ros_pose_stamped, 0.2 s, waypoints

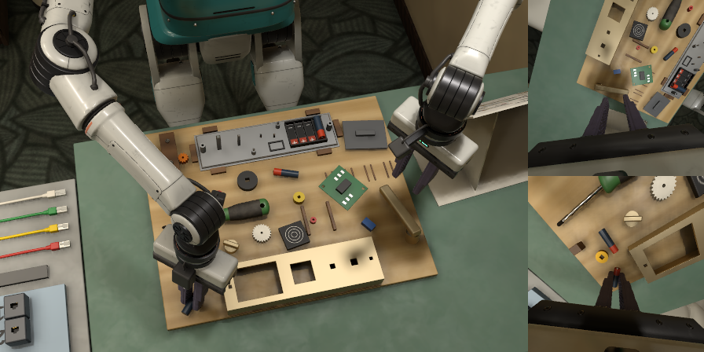R 644 -173 828, 16 -13 -98, 65 76 0, 13. L 544 231 949, 0 0 -100, -83 -56 0, 34. Base. Camera 957 -140 1904, -43 12 -89, 21 98 3
right_pose: {position: {x: 0.6441, y: -0.1728, z: 0.8283}, orientation: {x: 0.342, y: 0.934, z: -0.035, w: 0.098}}
right_gripper: {position: 0.0129}
left_pose: {position: {x: 0.5442, y: 0.2305, z: 0.9491}, orientation: {x: 0.883, y: -0.470, z: -0.001, w: 0.002}}
left_gripper: {position: 0.0340}
base: {forward: 0.0000, left: 0.0000, turn_left: 0.000}

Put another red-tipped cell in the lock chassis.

right_pose: {position: {x: 0.6432, y: -0.1723, z: 0.8403}, orientation: {x: 0.346, y: 0.932, z: -0.035, w: 0.098}}
right_gripper: {position: 0.0071}
left_pose: {position: {x: 0.5442, y: 0.2304, z: 0.9491}, orientation: {x: 0.883, y: -0.470, z: 0.000, w: 0.002}}
